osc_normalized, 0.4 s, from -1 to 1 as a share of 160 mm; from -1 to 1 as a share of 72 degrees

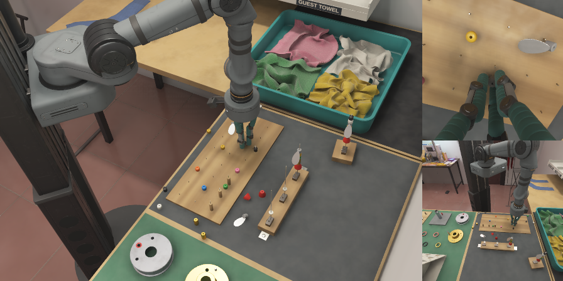R 485 -109 823, 0 0 -100, -19 98 0, 13. Base. Camera 185 -996 1908, 14 64 -75, 95 -31 -9

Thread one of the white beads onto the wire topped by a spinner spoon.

[0.002, -0.003, 0.015, 0.000, 0.000, 0.000, 0.89, 0.000, 0.000, 0.000]
